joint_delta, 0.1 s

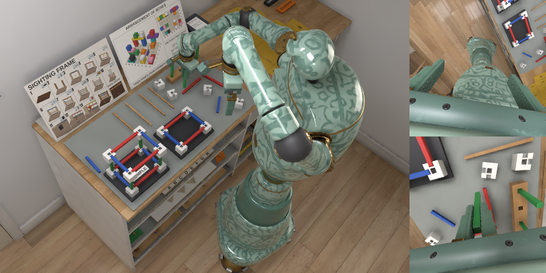R joints 49 65 -59 99 103 -100 17, 415 -399 172, 0 -1 -100, 70 -72 1, 11. L joints 151 25 -101 84 -93 141 -172, 326 123 674, -1 0 -100, 0 -100 0, 110. Torso joints 495. Base. Camera 508 889 1612, -10 -55 -83, -100 5 9

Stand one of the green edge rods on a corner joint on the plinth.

R518464478550500466595489 B500500500
